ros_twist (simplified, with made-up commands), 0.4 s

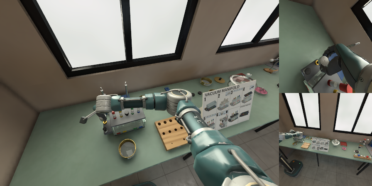R 513 133 136, -3 -6 -100, 83 56 -6, 34, tips 15 22 124, 24 71 125, 6 71 125, -10 43 56, -22 42 50. Base. Head -12 46. Camera 133 -18 702, 68 -14 -72, -21 -98 0

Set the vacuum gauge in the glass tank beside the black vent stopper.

twist: {linear: {x: 0.000, y: 0.000, z: -0.047}, angular: {x: 0.09, y: 0.01, z: 0.00}}
gripper: {position: 0.019}
thumb: {thumb_x: 0.000, thumb_y: 0.000, thumb_z: 0.000}
index: {index_x: 0.000, index_y: 0.000, index_z: 0.000}
middle: {middle_x: 0.000, middle_y: 0.000, middle_z: 0.000}
ring: {ring_x: 0.000, ring_y: 0.000, ring_z: 0.000}
little: {little_x: 0.000, little_y: 0.000, little_z: 0.000}
cmd_vel: {linear: {x: 0.000, y: 0.000}, angular: {z: 0.000}}
head: {pan: 0.00, tilt: 0.00}
